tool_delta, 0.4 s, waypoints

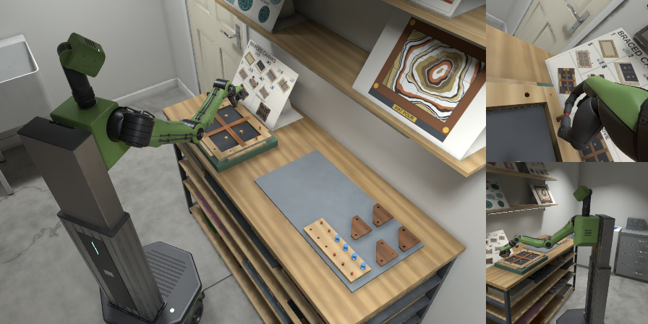R -93 1223 1675, 24 97 4, 25 -10 96, 0, tips 20 36 106, 22 54 108, 7 45 63, -10 43 56. Base. Camera 1294, -4 70 72, 100 6 0

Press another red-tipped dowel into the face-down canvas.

R501498506501500500501t501511495i499489493m500500500r500500500 B500500500
